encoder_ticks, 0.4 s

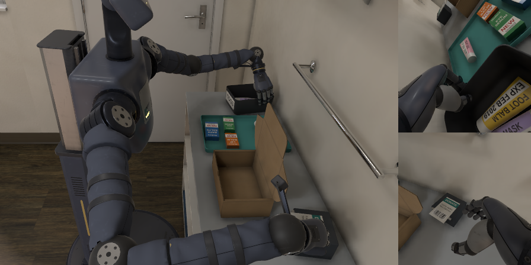R joints 44 71 -34 92 102 -62 8, 548 -356 966, -9 49 -87, 98 19 0, 68, tips 15 6 124, 21 88 125, 4 88 125, -12 89 122, -27 91 109. L joints 43 51 -17 57 87 -90 -98, 571 477 846, 24 4 -97, -16 99 0, 0, tips 16 -39 124, 22 -54 126, 4 -52 126, -13 -50 121, -27 -49 109. Torso joints 642. Base. Camera 297 -857 1611, 0 81 -59, 100 5 6
2551,2856,1657,3095,3212,1339,2139,68,15,6,124,21,88,125,4,88,125,-12,89,122,-27,91,109,2542,2630,1852,2698,3042,1021,934,0,16,-39,124,22,-54,126,4,-52,126,-13,-50,121,-27,-49,109,642,0,0,2048

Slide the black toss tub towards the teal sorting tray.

2551,2856,1657,3095,3212,1339,2139,68,15,6,124,21,88,125,4,89,125,-12,89,122,-27,91,109,2542,2630,1852,2698,3042,1020,934,19,15,-26,124,21,-69,126,4,-66,126,-13,-66,121,-28,-67,110,642,0,0,2048
